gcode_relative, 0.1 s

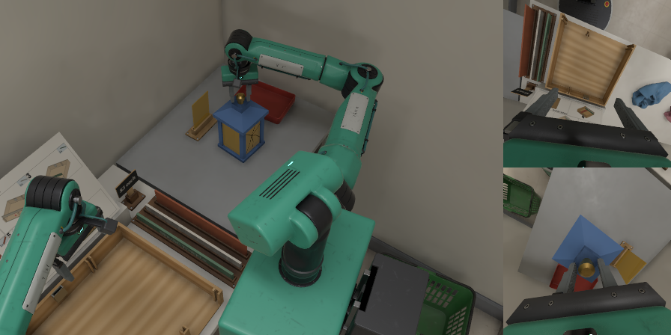R 465 -611 240, 0 -1 -100, 86 51 -1, 40. L 489 108 414, 0 0 -100, 0 100 0, 110. Base. Camera -16 390 1316, 24 -56 -79, -91 -41 1

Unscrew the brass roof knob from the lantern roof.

T1 G91 G1 X0.0 Y0.9 Z0.8 A-0.1 B0.2 C-11.9 S40.5
